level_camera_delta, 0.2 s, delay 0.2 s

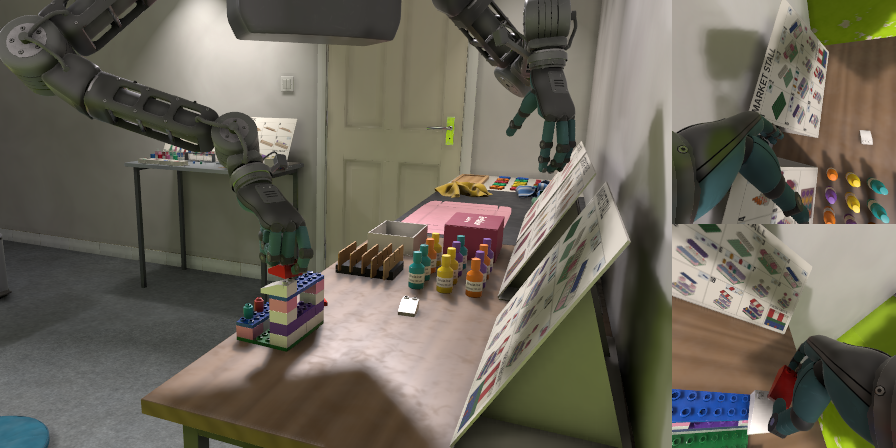R -73 260 796, 3 100 -5, 63 -5 -78, 27, tips 17 18 108, 16 75 108, 6 45 63, -10 43 56. L 348 82 999, -16 89 43, -30 -46 83, 96, tips 15 12 123, 21 -106 124, 4 -106 125, -13 -107 122. Base. Camera 390, 0 22 97, 100 -2 0

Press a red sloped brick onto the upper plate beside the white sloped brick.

R504511554503453503485t500521492i503481493m500500500r500500500 L500500500 B500500500
